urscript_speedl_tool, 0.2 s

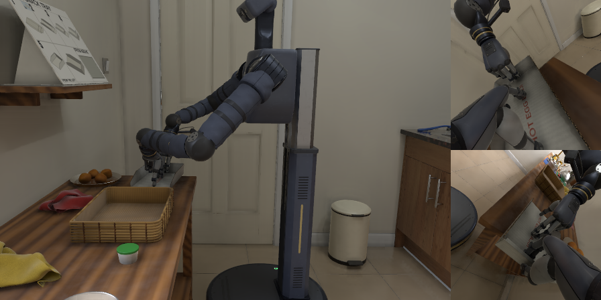R -261 409 1600, -14 98 13, -10 12 -99, 0, tips 15 44 122, 22 59 123, 6 59 122, -10 40 63, -21 39 57. L -274 416 1441, -1 100 3, -3 3 -100, 96, tips 16 10 122, 24 -105 124, 7 -106 125, -10 -40 67, -21 -39 60. Base. Camera 430, 0 20 98, 100 -1 0

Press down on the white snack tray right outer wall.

speedl(in_tool([0.002, 0.000, 0.001, -0.51, -0.01, 0.09]), a=5) # right
rq_move(255) # right
set_thumb([-0.002, -0.004, 0.012]) # right
set_index([0.001, 0.002, 0.005]) # right
set_middle([0.003, 0.007, 0.010]) # right
set_ring([0.000, 0.000, -0.006]) # right
set_little([0.003, 0.000, -0.009]) # right
speedl(in_tool([0.000, 0.000, 0.000, 0.00, 0.00, 0.00]), a=5) # left
rq_move(26) # left
set_thumb([0.000, 0.000, 0.000]) # left
set_index([0.000, 0.000, 0.000]) # left
set_middle([0.000, 0.000, 0.000]) # left
set_ring([0.000, 0.000, 0.000]) # left
set_little([0.000, 0.000, 0.000]) # left
set_base([0.000, 0.000, 0.00])
